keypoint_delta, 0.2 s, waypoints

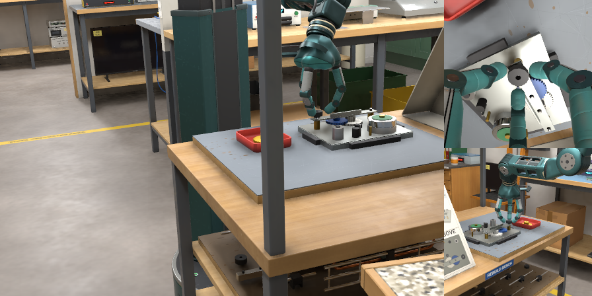R 197 327 1265, -1 100 1, 59 0 81, 32, tips 0 -24 152, 21 12 153, -21 12 153. Base. Camera 411, -2 31 95, 100 5 0

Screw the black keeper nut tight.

R500504500527500493474501503t500500500i500500500m500500500 B501500500
